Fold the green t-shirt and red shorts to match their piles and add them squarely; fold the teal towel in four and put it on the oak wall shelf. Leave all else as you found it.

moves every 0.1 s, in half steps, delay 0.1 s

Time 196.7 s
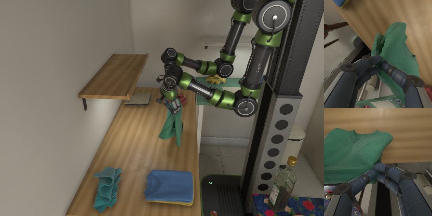C531 R517662550517598490511508599000t500491645i512503646m488503647e592632587 L514662511525597503434515574000t500512645i512498646m488497647e593633482

hold
hold
hold
hold
hold
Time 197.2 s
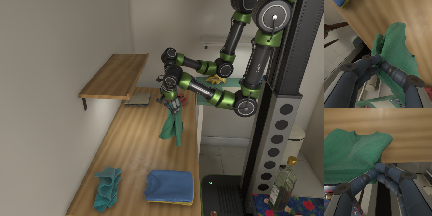C531 R517662550517598490511508599000t500491645i512503646m488503647e592632587 L515662511525597503434515574000t500512645i512498646m488497647e593633482

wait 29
R499496486500502502500 L499496484500500502500
R496492468502502504500 L496492468
R494488445501500508500 L494488445500500506500
R491484431501500508500 L491484431500500506500
R489484423501500510500 L490484421499500508500
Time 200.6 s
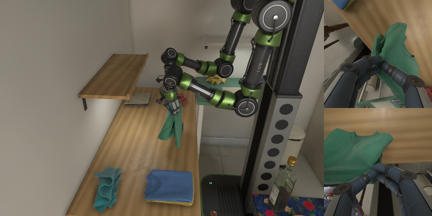C531 R516661545514598490511508599000t500491645i512503646m488503647e590631586 L513661505524597503434514574000t500512645i512498646m488497647e593633481

R488484419501500510500 L490482419499500508500
R488484419501500510500 L488484419499500508500
R488484419501500508500 L488486421499500508500
R488486421501500508500 L486488421499502508500
R486488421501500510500 L486488421499502508500
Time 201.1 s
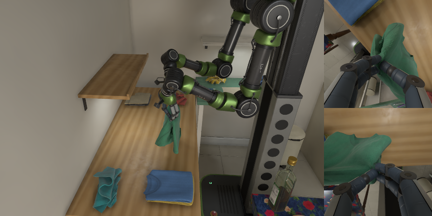C531 R513658528508599492511507599000t500491645i512503646m488503647e586630580 L510658489518598504433510574000t500512645i512498646m488497647e592633480

R486492421501500510500 L486490421499500508500
R486492421501500510500 L486492421499500508500
R486494421499500510500 L486494419499500510500
R486494419499500510500 L486494419499500510500
R486496419499500510500 L486496417499500510500
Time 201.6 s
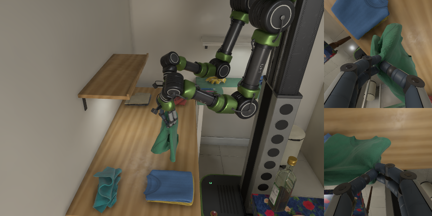C531 R508656510501600493510507599000t500491645i512503646m488503647e581627573 L506656470511599504433505574000t500512645i512498646m488497647e589633477

R486496417501500512500 L486496419499500510500
R484496419501500512500 L484496417499500510500
R484496417499500512500 L482496416499500512500
R482496418499500510500 L482496418499500510500
R482496420499500510500 L482496420499500512500
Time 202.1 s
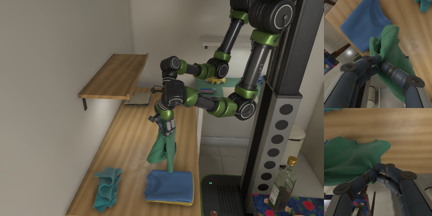C531 R504656492494600494510507599000t500491645i512503646m488503647e576623564 L502656453504600504433500574000t500512645i512498646m488497647e584632473

R480496422499500510500 L481496422499500510500
R479496426499500512500 L479496424501500510500
R477496428501500512500 L477496428501500510500
R475498432501500512500 L473498432501500512500
R467498433501500514500 L465498433499500514500
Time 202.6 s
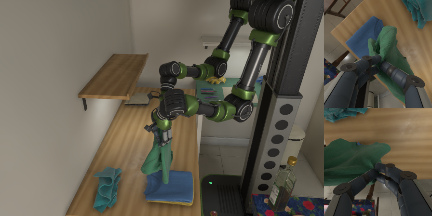C531 R499656476486599495509506599000t500491645i512503646m488503647e571617554 L497656437497600505433494574000t500512645i512498646m488497647e579630466

R458500437499500514500 L457500435499500516500
R446500438499500516500 L446502438501500516500
R438504443501500516500 L438504443501500516500
R433506455501500518500 L433506453501500516500
R434510469501500516500 L434510467501500516500
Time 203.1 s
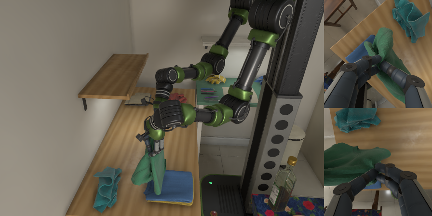C531 R487657464476597496509506599000t500491645i512503646m488503647e564607544 L485657424486599506434486574000t500512645i512498646m488497647e571626458

R437522485501500514500 L437522483501500514500
R442532498499500512500 L442532496499500512500
R452536505 L452536503
R464534505500500506500 L464532503500500506500
R480520505 L480520503
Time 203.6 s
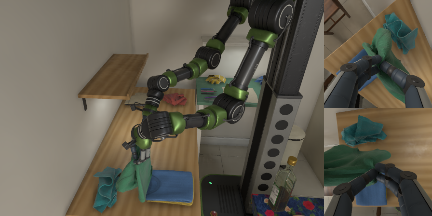C531 R476662462469595496508507599000t500491645i512503646m488503647e557597540 L474662422480598507435482574000t500512645i512498646m488498647e566623456

hold
hold
hold
hold
hold
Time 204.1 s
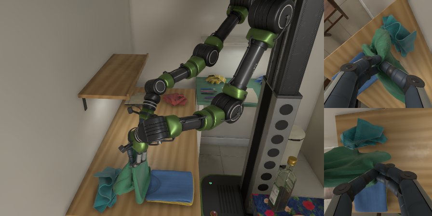C531 R474664462468595496508507599000t500491645i512503646m488503647e556596539 L472664422479597507435481574000t500512645i512498646m488498647e565623455

hold
hold
L502496504
R504496504
hold
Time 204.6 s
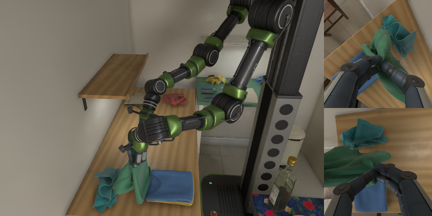C531 R474664462468595496508507599000t500491645i512503646m488503647e556596539 L471664422479597507435481574000t500512645i512498646m488498647e565623455

hold
hold
hold
hold
hold
R514500503498500498500 L512500501500500498500
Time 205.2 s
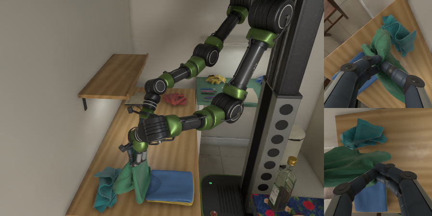C531 R473664462468595496508507599000t500491645i512503646m488503647e556596540 L471664422479597507435481574000t500512645i512498646m488498647e565623456

R524502502498500494500 L522502500498500494500
R538506501499500490500 L536506501499498490500
R546508499499500486500 L544508499499498486500
R550510500499500484500 L548512499499498484500
R550514500499500482500 L548512499499500484500
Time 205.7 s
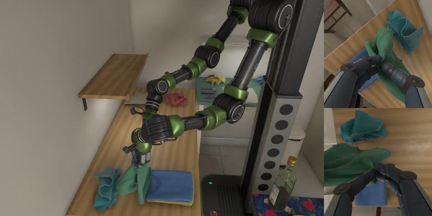C531 R480666461475597495509507599000t500491645i512503646m488503647e558599541 L478666422485599506434486573000t500512645i512498646m488498647e567624456

R550516502497500482500 L548516499497500482500
R548518501497500482500 L546518499497500482500
R548516499497500484500 L546518499497500484500
R546518499499500486500 L544518499499500486500
R546522499499500488500 L544520499501500490500
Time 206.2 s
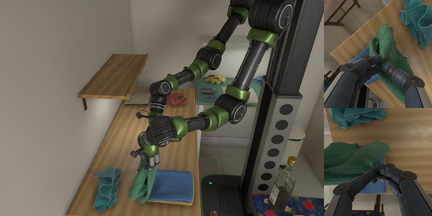C531 R491671461488599494510507599000t500491645i512503646m488503647e560602541 L488670421498600505432495574000t500512645i512498646m488497647e570625458

R544524501497500490500 L544524499501500492500
R544526499 L544526497500500494500
R544528501496500494500 L544528497500500494500
R544530499496500494500 L542530499
R542530501496500494500 L542532499500500494500
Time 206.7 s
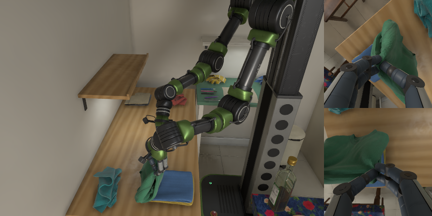C531 R499676460493599492510509599000t500491645i512503646m488503647e564606543 L496676420502600505432497574000t500512645i512498646m488497647e574627459

R540532501496500494500 L540534499
R538534499496500494500 L540534499500500494500
R538536499496498494500 L540534499
R540536499498498494500 L538534499502500496500
R540534501498500498500 L538534499
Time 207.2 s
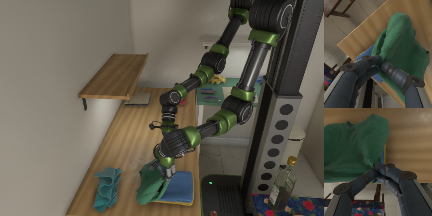C531 R506683459498599490510510599000t500491645i512503646m488503647e567609544 L504683420505600506432499574000t500512645i512498646m488497647e578629461

R540534499498500500500 L538534499502500500500
R538534501498500504500 L538534499502500504500
R538536501498500506500 L538534499502500506500
R538536501498500506500 L538536499501500508500
R536538499498500506500 L536538499501500508500
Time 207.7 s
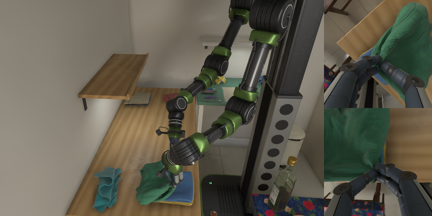C531 R514691459496599489510512599000t500491645i512503646m488503647e572613546 L511691419503600508432496574000t500512645i512498646m488497647e583630463

R534536498496500506500 L536538497501500508500
R534536498498500506500 L534538498503500508500
R530532500498500506500 L528532498
R524524500 L522522500
L514512501500500502500
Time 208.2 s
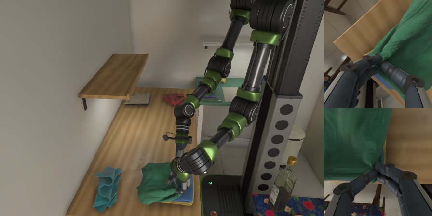C531 R520698458492599487509514599000t500491645i512503646m488503647e576615547 L517698418498600510433492573000t500512645i512498646m488497647e587631465

R508506503
hold
hold
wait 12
R506500500 L506502500500500502500
R510506501498500502500 L510506499
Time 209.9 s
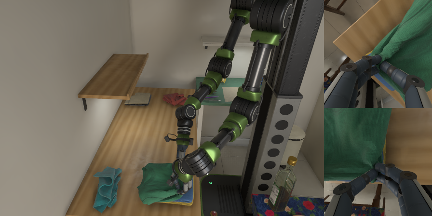C531 R520699458492599487509514599000t500491645i512503646m488503647e577615547 L518699418498600510433491573000t500512645i512498646m488497647e587631465

R516510499 L516512499502498504500
R520516499498500504500 L518514499502498504500
R520516499 L520518499502500506500
R520518499500498504500 L520518497
R520518499498498504500 L520518499502500504500
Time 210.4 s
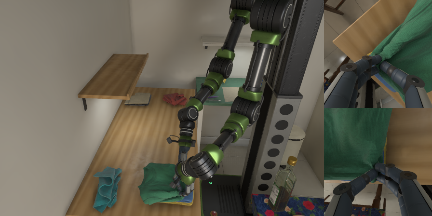C531 R523702458490598486509515598000t500491645i512503646m488503647e578616547 L521702418495599511433489573000t500512645i512498646m488497647e589632466

R520518499 L520520499502500504500
R520518499498500504500 L520520499502500506500
R520518501498500506500 L520520499502500506500
R520520501 L520520499502500506500
R520520501498500506500 L520520499502500506500
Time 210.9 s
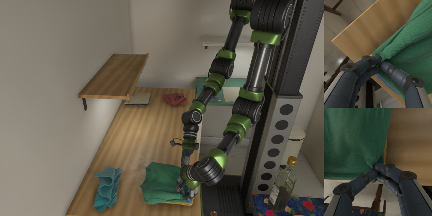C531 R527707457487598485508517598000t500491645i512503646m488503647e581617547 L525707417491599512433485573000t500512645i512498646m488497647e590632466

R516518501 L516516501502500506500
R512514501 L512512501
R508508503500500502500 L508508501
hold
hold
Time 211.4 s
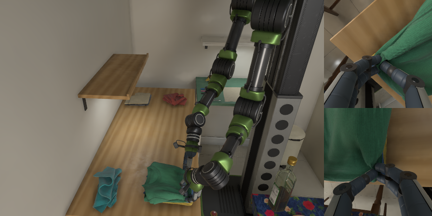C531 R528709457484597484507518598000t500491645i512503646m488503647e581617547 L526709417488598513434482573000t500512645i512498646m488498647e591632466

R506504502
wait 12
R502498500500500500500 L502498500500500500500
hold
hold
hold
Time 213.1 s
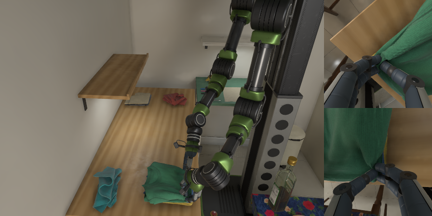C531 R528709456484597483507518598000t500491645i512503646m488503647e582618547 L527709417488598513434482573000t500512645i512498646m488498647e591632466

R502498502500500500500 L502498502
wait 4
R502498502
hold
hold
hold
Rt500522488i500484491m500481489 Lt500479488i500515491m500518489
R506504502t500513493i500493495m500491494 L502502500t500487494i500506496m500509494
R506506504t500499499i500506499m500506498 L504504500t500500499i500492499m500493498
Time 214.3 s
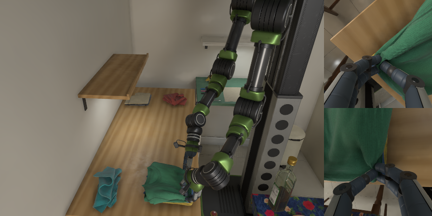C531 R528708457484597483508518598000t500491645i512503646m488503647e582618547 L527709417488598513434482573000t500511644i512498646m488497647e591632466

R506506504502500498500t500490501i500514501m500514500 Lt500507501i500484501m500485500
Rt500488502i500515501m500515500 Lt500509502i500484501m500485500
Rt500488502m500514500 Lt500509502i500487502m500487501
Rt500490501i500505500m500507500 L500500502t500508502i500493501m500495501
Rt500492501i500501500m500502500 Lt500506501i500499500m500499500
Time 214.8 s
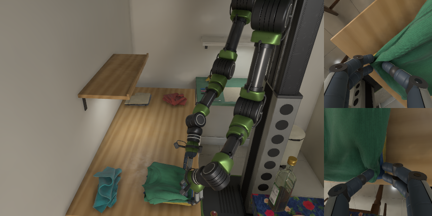C531 R529709457485598484508517598021t500481645i512519646m488520646e582617547 L527709417488598513434482573021t500519645i512481647m488481647e591632466

Lm500501500
R502498502m500498500
Rt500498501 L502498502t500499500m500502500
R502496502t500499501 Lt500494499i500504499m500504499
R502496502t500500501 L502498500t500490497i500507498m500507498
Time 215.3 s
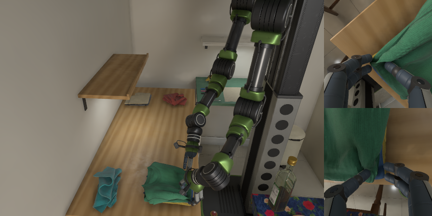C531 R529709457485598484508517598024t500477645i512519646m488518646e582618547 L527709417488598513434482573022t500520645i512481646m488482647e591632466

Rt500501501 L502498500t500490497i500507498m500507498
Rt500501501 Lt500494498i500504499m500504499
Rt500502501 Lt500499500i500501500m500501500
Lt500502501i500499501
Rt500502500 Lm500499501
Lt500502501i500498501m500498501
Rt500502499 Lt500502501
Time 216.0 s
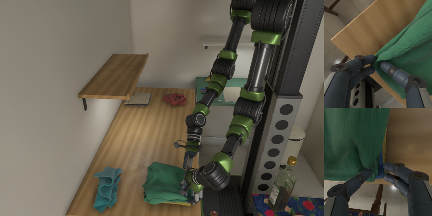C531 R529709457485598484508517598021t500480647i512519646m488518646e582618547 L527709417488598513434482573010t500514644i512486646m488487646e591632466

hold
R504488504498498502500t500502499 L502486500t500502501
R503474508496498504500 L504472498498500500500
R503456512495498508500 L504452496
R503442512497500510500 L504440494498500500500
R499436510501502514500 L499434492496500504500t500504501i500496501m500495501
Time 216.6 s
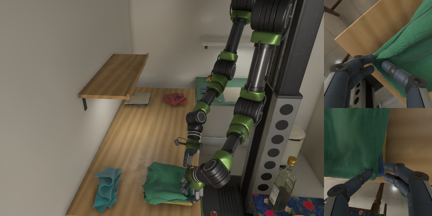C531 R529703458482597482506519598020t500481646i512519646m488518646e586622553 L527703416488599512434483573013t500515645i512486646m488487646e592632467

R493438508507504517500t500499500 L493438489496498506500
R480442505513508521500 L483442487493496510500
R468444504517508521500 L473444484493496510500t500501500i500499500
R452448503516508523500 L461448483493496512500
R439450506516508523500 L451450482493496510500
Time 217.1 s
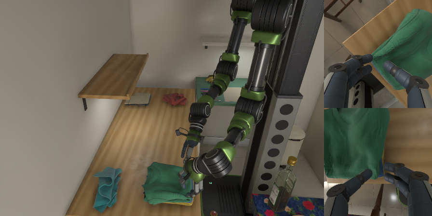C531 R524691459468594491508512599021t500481646i512519646m488518646e588623554 L523691413482598508433482572020t500519646i512482647m488482647e592632468

R429456509517508521500 L441456482493496512500
R419460508517508521500 L433458481493496512500
R423468509515506519500 L437468481493498510500
R435476507511506517500 L447476486493498508500
R457486507 L465486491
